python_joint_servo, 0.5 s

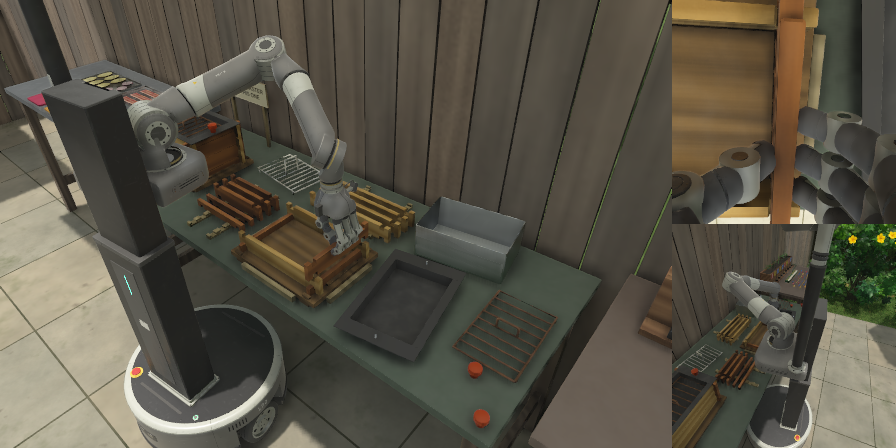R joints 20 71 -72 109 57 76 -48, 226 -503 146, -1 -5 -100, -12 -99 5, 9, tips 0 -17 175, 30 16 178, 0 16 178, -30 16 178. Torso joints 825. Base. Camera -643 -1164 1016, 64 49 -59, 58 -81 -4
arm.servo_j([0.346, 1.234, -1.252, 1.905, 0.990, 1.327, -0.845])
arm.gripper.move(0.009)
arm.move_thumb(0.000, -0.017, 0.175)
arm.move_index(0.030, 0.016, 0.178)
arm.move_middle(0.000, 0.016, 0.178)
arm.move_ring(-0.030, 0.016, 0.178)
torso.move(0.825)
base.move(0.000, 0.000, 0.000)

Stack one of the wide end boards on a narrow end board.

arm.servo_j([0.352, 1.249, -1.234, 1.903, 1.015, 1.311, -0.848])
arm.gripper.move(0.000)
arm.move_thumb(0.000, 0.010, 0.161)
arm.move_index(0.030, 0.001, 0.172)
arm.move_middle(0.000, 0.001, 0.172)
arm.move_ring(-0.030, 0.001, 0.173)
